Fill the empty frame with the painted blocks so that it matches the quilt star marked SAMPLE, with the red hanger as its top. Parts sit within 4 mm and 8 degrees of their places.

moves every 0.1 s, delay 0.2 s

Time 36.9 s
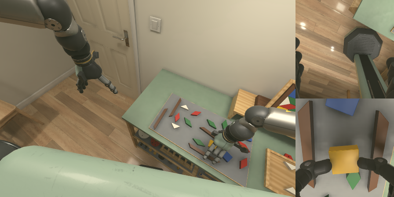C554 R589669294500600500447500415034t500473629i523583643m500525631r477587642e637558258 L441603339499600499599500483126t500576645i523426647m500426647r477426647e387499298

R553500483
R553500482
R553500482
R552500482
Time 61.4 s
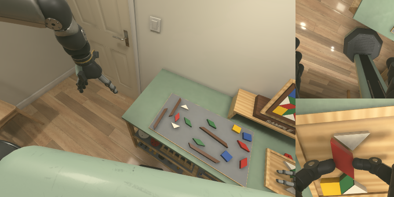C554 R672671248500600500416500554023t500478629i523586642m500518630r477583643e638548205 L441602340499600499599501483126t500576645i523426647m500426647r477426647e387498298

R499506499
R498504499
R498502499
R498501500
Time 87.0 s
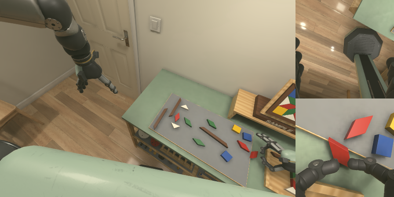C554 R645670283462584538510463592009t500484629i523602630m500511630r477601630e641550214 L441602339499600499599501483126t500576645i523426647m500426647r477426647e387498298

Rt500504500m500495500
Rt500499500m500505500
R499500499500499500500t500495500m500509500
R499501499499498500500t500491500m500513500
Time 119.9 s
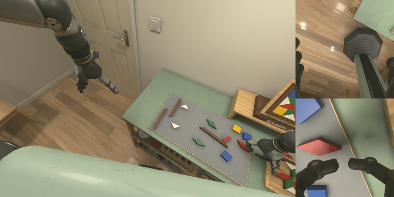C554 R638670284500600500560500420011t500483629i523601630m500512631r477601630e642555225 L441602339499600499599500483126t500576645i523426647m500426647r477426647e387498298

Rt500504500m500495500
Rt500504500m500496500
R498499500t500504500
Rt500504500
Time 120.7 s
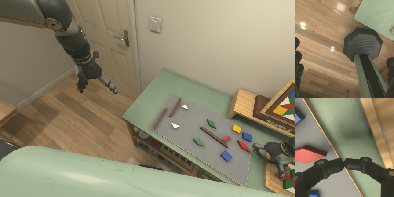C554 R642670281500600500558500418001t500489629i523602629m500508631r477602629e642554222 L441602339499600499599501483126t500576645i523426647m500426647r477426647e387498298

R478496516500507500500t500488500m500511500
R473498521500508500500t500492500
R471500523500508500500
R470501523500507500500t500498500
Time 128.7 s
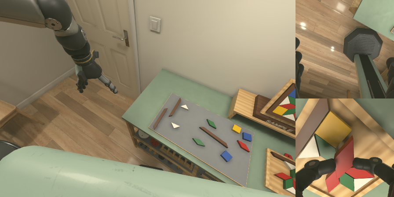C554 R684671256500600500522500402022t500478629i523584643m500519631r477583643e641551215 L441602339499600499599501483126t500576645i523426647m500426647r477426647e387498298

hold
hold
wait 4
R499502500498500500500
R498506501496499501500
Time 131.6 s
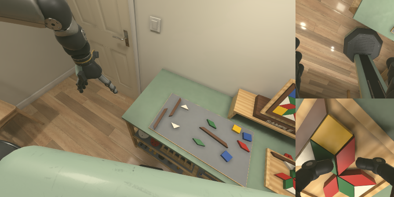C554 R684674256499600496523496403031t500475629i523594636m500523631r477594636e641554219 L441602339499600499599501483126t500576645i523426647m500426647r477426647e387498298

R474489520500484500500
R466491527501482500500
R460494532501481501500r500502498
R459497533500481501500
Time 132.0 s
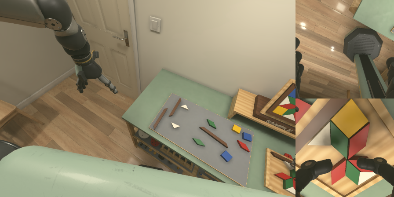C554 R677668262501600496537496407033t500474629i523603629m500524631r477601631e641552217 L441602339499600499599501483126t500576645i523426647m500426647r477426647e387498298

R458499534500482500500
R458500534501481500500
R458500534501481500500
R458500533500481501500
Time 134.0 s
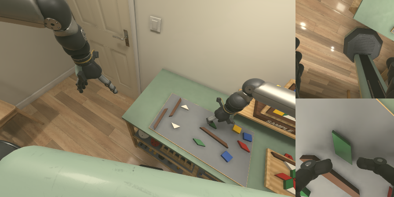C555 R598668329500600499599500514033t500474629i523602630m500524631r477601631e630568270 L441602339499600499599500483126t500576645i523426647m500426647r477426647e387498297

hold
hold
hold
hold
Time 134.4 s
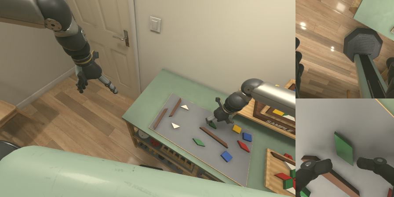C554 R598668329500600500599500515033t500474629i523602630m500524631r477601631e630567270 L441603339499600499599500483126t500576645i523426647m500426647r477426647e387498297

R501499499
hold
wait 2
R499507499
R499514499
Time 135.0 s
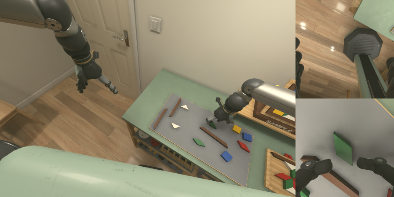C554 R598668329500600500599500515033t500474629i523602630m500524631r477601631e630567270 L441603339499600499599500483126t500576645i523426647m500426647r477426647e387498297

R500516499
R500514499
R499511499
R499506499500500500500
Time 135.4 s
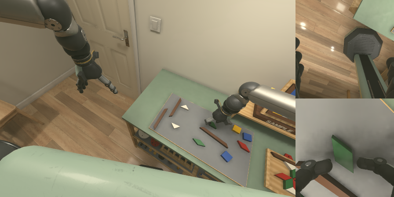C554 R598674329500600500599500515033t500474629i523602630m500524631r477601631e629570271 L441603339499600499599500483126t500576645i523426647m500426647r477426647e387498297

R499503499
hold
hold
hold
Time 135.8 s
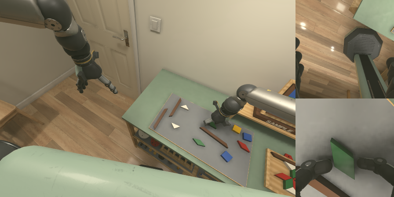C554 R598677329500600500599500515033t500474629i523602630m500524631r477601631e628571271 L441603339499600499599500483126t500576645i523426647m500426647r477426647e387498297

Rt500504500m500496500r500502498
Rt500505500m500495500
Rt500505500m500495500
R500499499m500495500
Rt500498500m500499500
Rt500500499i500499500m500496498r500502498
Rt500502498i500496503m500495497r500498501
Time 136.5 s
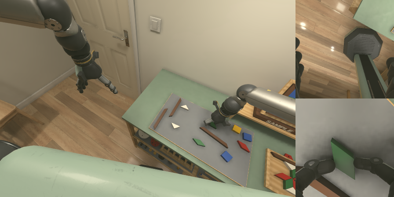C554 R598677329500600500599500515024t500478629i523602630m500520631r477600632e628571271 L441603339499600499599500483126t500576645i523426647m500426647r477426647e387498297

Ri500494505r500496503
R500497499t500504499i500496503m500495499r500495504
R500493499t500503499i500498502r500497502
R499488499i500499501
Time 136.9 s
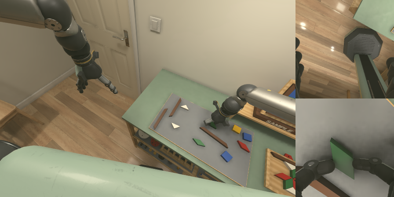C554 R598677329500600500599500515023t500477629i523594636m500518630r477594636e628571271 L441603339499600499599500483126t500576645i523426647m500426647r477426647e387498297

R499485499t500504499m500495498
R501485498500502500500i500499500m500494498r500502499
R505487494500507500500
R512490487500517500500
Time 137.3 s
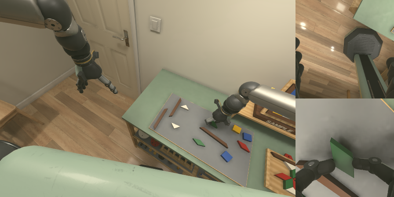C554 R598672329500600500599500515022t500478629i523592638m500518631r477588640e629570271 L441603339499600499599500483126t500576645i523426647m500426647r477426647e387498297

R520493479500528500500
R528496472499535500500
R535499466499537499500
R538500463499538499500
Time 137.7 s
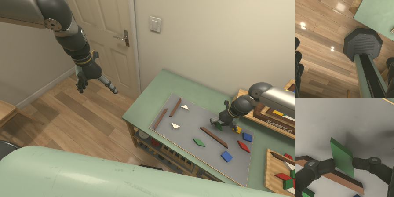C555 R604668322500600500599500484022t500478629i523587641m500518631r477591639e633567264 L441603339499600499599500483126t500576645i523426647m500426647r477426647e387498297

R538501462500539499500
R539501461499539499500
R538500462499538499500
R538500463499539499500
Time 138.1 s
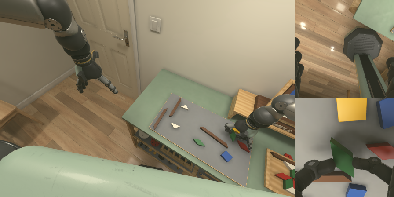C554 R621669307501600498574498432022t500478629i523587642m500518631r477591638e639564248 L441603339499600499599500483126t500576645i523426647m500426647r477426647e387498298

R538500462499539500500
R539500462499539500500
R540500461499539500500
R538500462499539500500
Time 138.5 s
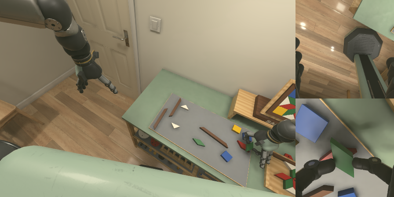C554 R637669291500600496524496403022t500478629i523587642m500518631r477591638e641560233 L441603339499600499599500483126t500576645i523426647m500426647r477426647e387498298

R538500462499539500500
R538500463499538500500
R539500461499539500500
R538500462499538500500
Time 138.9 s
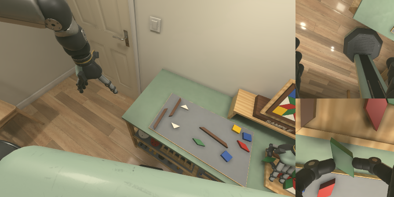C554 R654670275498600495466494406022t500478629i523587642m500518631r477591638e642554222 L441603339499600499599500483126t500576645i523426647m500426647r477426647e387498298

R538501461499538500500
R536500464500538500500
R530500470500537500500
R523499476499532500500e500504497
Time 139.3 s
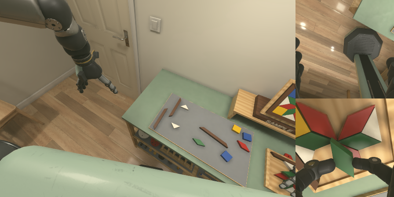C554 R671670259494600496421493440022t500478629i523587642m500518631r477591638e641551216 L441603339499600499599501483126t500576645i523426647m500426647r477426647e387498298

R514499485500521500500
R507499492500511500500
R502499496500504500500
hold
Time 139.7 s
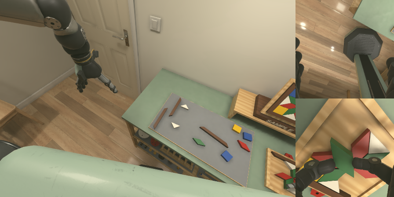C554 R680670250493600498403493476022t500478629i523587642m500518631r477591638e640550214 L441601340499600499599501483126t500576645i523426647m500426647r477426647e387498298

hold
R498498499500500500500
R499501498500502499500
R499505496500505497500
R498507496500505497500
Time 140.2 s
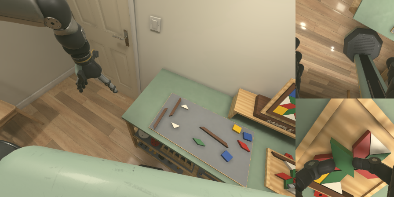C554 R680670250493600498403492478022t500478629i523587642m500518631r477591638e641550214 L441602340499600499599501483126t500576645i523426647m500426647r477426647e387498298

R498507497
R499506500
R499505501
R498504501
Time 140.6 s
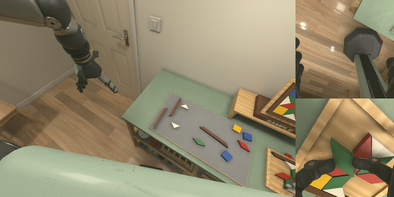C554 R680673249496600498402495483022t500478629i523587642m500518631r477591638e640550213 L441602339499600499599501483126t500576645i523426647m500426647r477426647e387498298

R497502501
R497500501
hold
hold
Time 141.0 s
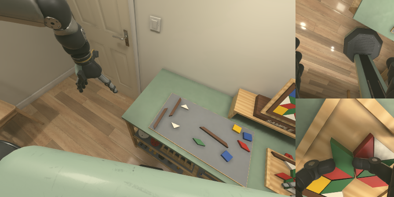C554 R680675249495600498402495483022t500478629i523587642m500518631r477591638e641551215 L441602339499600499599501483126t500576645i523426647m500426647r477426647e387498298

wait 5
Rt500502499i500502499m500497499
R499500500t500501500i500501500m500499500
Rt500499500m500501500
hold
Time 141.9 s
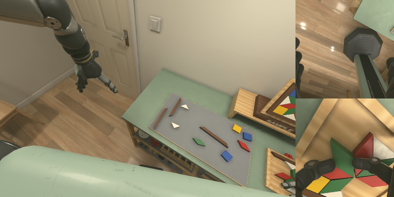C554 R680675250495600498402495483022t500478629i523586642m500518631r477591638e641551215 L441602339499600499599501483126t500576645i523426647m500426647r477426647e387498298

Rt500498500i500499500m500502500
R499498499t500496500i500507495m500505500r500505496
R499494499i500512492m500506499r500507495
R498489499i500512491r500507494
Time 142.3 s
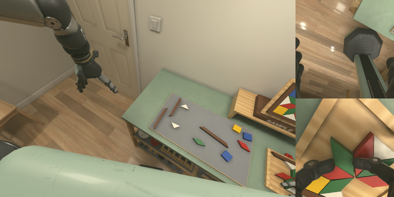C554 R680675250495600498402495483024t500477629i523586641m500519631r477591638e641551215 L441602339499600499599501483126t500576645i523426647m500426647r477426647e387498298

R495485502500498500500i500509493r500507494
R491485507500495500500i500504497r500504497
R483486515501491499500r500506495
R476488522501488499500i500503497
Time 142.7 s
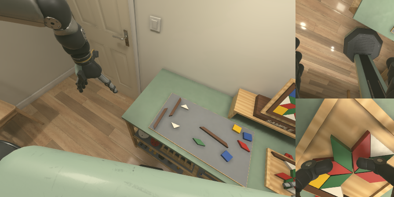C554 R679672250496600498402495482033t500474629i523597634m500524631r477597634e640549213 L441602339499600499599501483126t500576645i523426647m500426647r477426647e387498298

R468492529500486499500i500503497
R463495534500485499500t500501500
R460497535500484499500
R460499535501484500500
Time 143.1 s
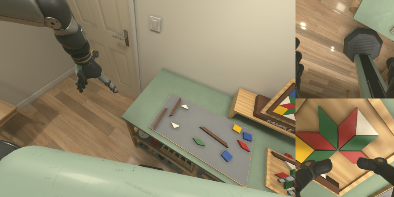C554 R672667257497600499405497469034t500473629i523601631m500525631r477602630e640548212 L441602340499600499599501483126t500576645i523426647m500426647r477426647e387498298

R460500536501484500500
R461500535501485499500
R461500535501485499500
R462499534501485500500e502513528
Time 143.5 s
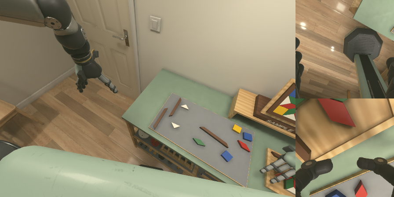C554 R653667275498600499417498444033t500474629i523603629m500525631r477602629e641551217 L441602339499600499599501483126t500576645i523426647m500426647r477426647e387498298

R466499530501485500500e501510527
R472499525501486499500e500508524
R480500517500490500500
R488499510500494500500
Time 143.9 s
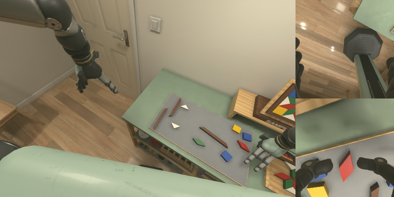C554 R638668289499600500431499427033t500474629i523603629m500525631r477602629e642557227 L441602339499600499599501483126t500576645i523426647m500426647r477426647e387498298

R494499503501497500500
hold
R499500498500500500500
hold
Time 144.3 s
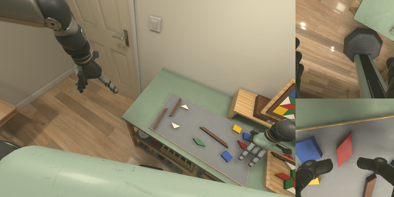C554 R632668295500600500440500420033t500474629i523603629m500525631r477602629e642558232 L441602339499600499599500483126t500576645i523426647m500426647r477426647e387498297

R499500500
R498506500
R497514500500501500500
R498516500
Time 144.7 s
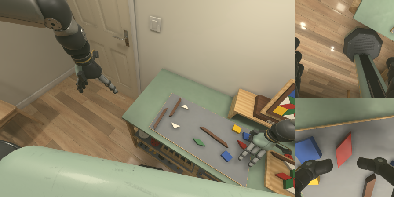C554 R632668295500600500440500420033t500474629i523603629m500525631r477602629e642558232 L441602339499600499599500483126t500576645i523426647m500426647r477426647e387498298

R499514500
R499510500
R500507499
hold
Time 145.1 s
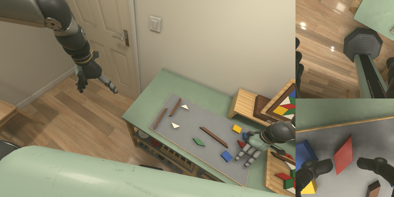C554 R631675295500600500439500421033t500474629i523603629m500525631r477602629e641561235 L441602339499600499599501483126t500576645i523426647m500426647r477426647e387498297

hold
hold
hold
Rt500501500m500498500
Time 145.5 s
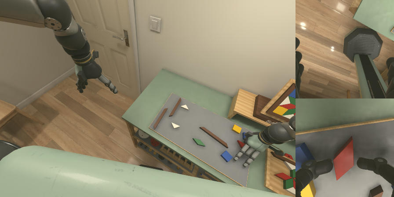C554 R632677295500600500439500421033t500474629i523603629m500525631r477602629e641562235 L441602339499600499599500483126t500576645i523426647m500426647r477426647e387498298

Rt500505500m500495500
hold
Rm500495500
Rt500503500m500495500
Rt500499499m500498499
Rt500501498i500496504m500496498r500498502
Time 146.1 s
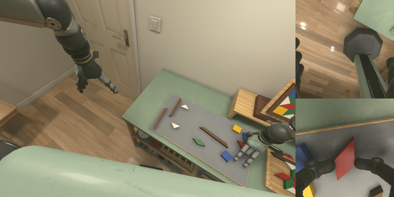C554 R632676295500600500439500421024t500478630i523603629m500520631r477602629e641562235 L441602339499600499599501483126t500576645i523426647m500426647r477426647e387498298

R499500499i500494505m500495497r500494505
R499499499t500503498i500494505m500495498r500492506
R499495499t500503499i500494505r500493506
R499491499i500494505m500496499r500494505
R499487500i500493505r500493504
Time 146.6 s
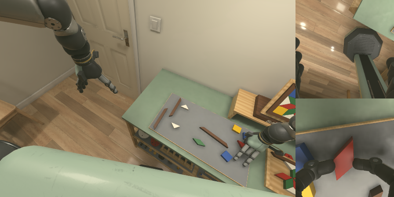C554 R631676295500600500439500421023t500478628i523597633m500518630r477597634e641562235 L441602339499600499599500483126t500576645i523426647m500426647r477426647e387498298

R500485499t500504499i500496503m500495499r500497502
R504486497500502500500
R508488494499505500500i500499501m500495498
R517491488499510500500i500499500
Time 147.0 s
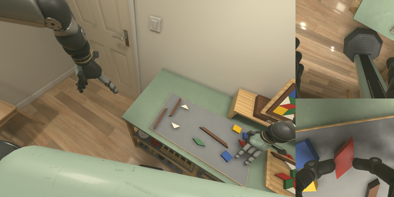C554 R631672295500600500439500421023t500478629i523591639m500518630r477588641e641560234 L441602339499600499599501483126t500576645i523426647m500426647r477426647e387498297

R526495483500514501500
R535498477500516501500
R540501474499516501500
R542502473499517501500
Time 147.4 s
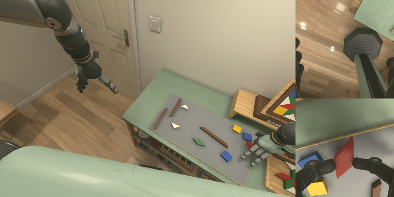C554 R639668291499600499429499430022t500478629i523588641m500518631r477588641e642557228 L441602339499600499599500483126t500576645i523426647m500426647r477426647e387498297

R541502473500517500500
R542501472500517500500
R541501473499517500500
R536501477499516500500
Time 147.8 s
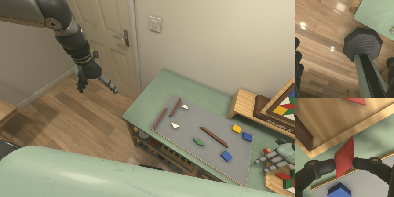C554 R656669280498600499414497450022t500478629i523586642m500518631r477588641e642554222 L441602339499600499599500483126t500576645i523426647m500426647r477426647e387498298

R529501481500515500500
R520500486500511500500
R511499491500507500500
R504499496
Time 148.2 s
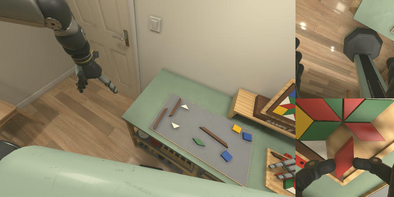C554 R672670270496600499404496472022t500478629i523586642m500518631r477588641e641554221 L441602339499600499599501483126t500576645i523426647m500426647r477426647e387498298

hold
hold
hold
hold
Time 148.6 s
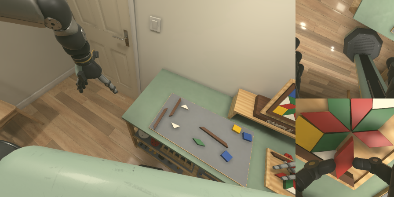C554 R676670268496600499402496478022t500478629i523586642m500518631r477588641e641554221 L441602339499600499599501483126t500576645i523426647m500426647r477426647e387498298

R498502499501499500500
R497505499502499500500
R497507499
R498507499
R499506499
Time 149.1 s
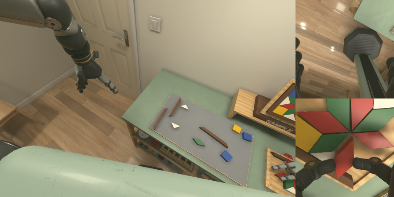C554 R675672268496600500403496477022t500478629i523586642m500518631r477588641e641554221 L441602339499600499599501483126t500576645i523426647m500426647r477426647e387498298

R500503499
R500502498
R500501497
hold
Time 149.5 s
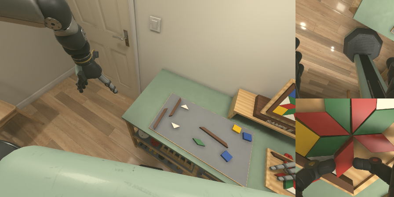C554 R675675268496600500403496477022t500478629i523586642m500518631r477588641e641555222 L441602339499600499599501483126t500576645i523426647m500426647r477426647e387498298

hold
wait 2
Rt500502499i500505497r500503498
R499500499t500501499i500502499m500498499r500501499
Rt500499500i500499500m500501500r500501500
